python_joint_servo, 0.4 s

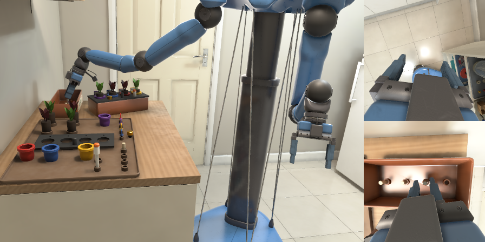R joints 85 46 50 16 -78 -41, 203 -887 66, 30 -29 -91, -70 -72 0, 28. L joints 10 -10 136 0 -104 0, 410 273 77, 37 7 -93, 17 -99 -1, 94. Torso joints 687. Base. Camera 1378 248 495, -87 -37 -33, -41 91 5
right.servo_j([1.480, 0.811, 0.876, 0.285, -1.357, -0.720])
right.gripper.move(0.028)
left.servo_j([0.168, -0.178, 2.376, -0.008, -1.814, 0.001])
left.gripper.move(0.094)
torso.move(0.687)
base.move(0.000, 0.000, 0.000)

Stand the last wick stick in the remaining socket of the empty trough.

right.servo_j([1.434, 0.697, 1.270, 0.282, -1.618, -0.628])
